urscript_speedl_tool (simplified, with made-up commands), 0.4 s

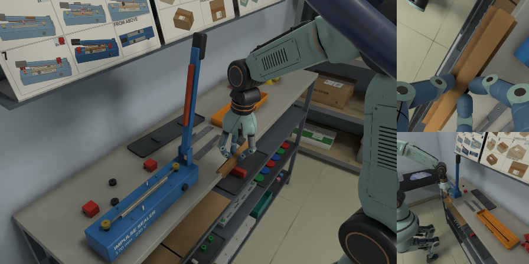R 112 533 668, -4 100 3, -82 -5 57, 15, tips 0 -19 147, 12 9 145, -11 9 145. Base. Camera 1489, 1 57 82, 100 -1 0

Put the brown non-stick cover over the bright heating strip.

speedl(in_tool([0.196, -0.036, -0.081, -0.10, 0.00, 0.00]), a=5)
rq_move(254)
set_thumb([0.000, 0.000, 0.000])
set_index([0.000, 0.000, 0.000])
set_middle([0.000, 0.000, 0.000])
set_base([0.000, 0.000, 0.000])
